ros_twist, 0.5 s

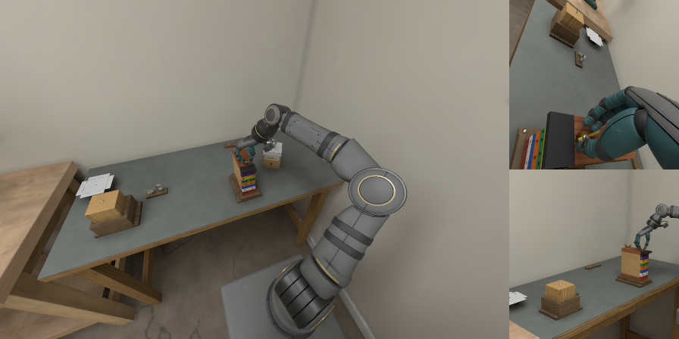R 491 -3 208, 0 -1 -100, 59 81 -1, 17, tips 11 25 105, 20 53 105, 6 55 106. Base. Camera 17 130 631, 68 -24 -69, -34 -94 0

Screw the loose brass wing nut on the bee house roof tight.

twist: {linear: {x: 0.007, y: 0.003, z: -0.001}, angular: {x: 0.00, y: 0.00, z: -2.08}}
gripper: {position: 0.003}
thumb: {thumb_x: 0.002, thumb_y: 0.001, thumb_z: -0.001}
index: {index_x: 0.000, index_y: 0.000, index_z: 0.000}
middle: {middle_x: 0.000, middle_y: -0.003, middle_z: -0.001}
cmd_vel: {linear: {x: 0.000, y: 0.000}, angular: {z: 0.000}}
